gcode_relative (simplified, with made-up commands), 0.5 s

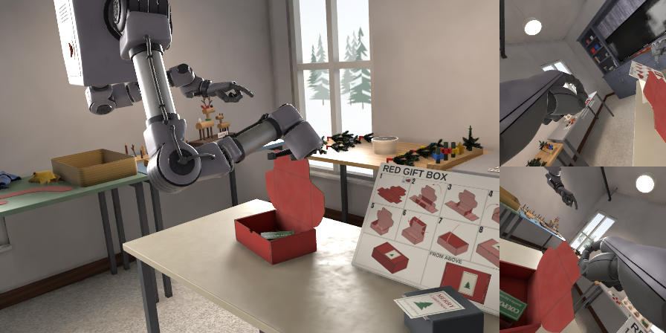R 444 -180 1049, 35 46 -81, 40 71 58, 0, tips 33 78 95, 26 110 121, 5 40 64, -11 38 59, -27 36 54. L 507 283 1173, 43 -46 -78, -52 58 -63, 0, tips 33 -78 95, 26 -110 121, 5 -40 64, -11 -37 58, -27 -36 55. Base. Camera -275 -1287 1366, 44 87 -23, 88 -47 -9

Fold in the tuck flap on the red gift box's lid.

T1 G91 G1 X-19.1 Y23.8 Z-14.7 A12.7 B-8.1 C-14.0 S0.0
T2 G91 G1 X-22.2 Y-34.9 Z-115.0 A-2.0 B-1.9 C9.4 S0.0
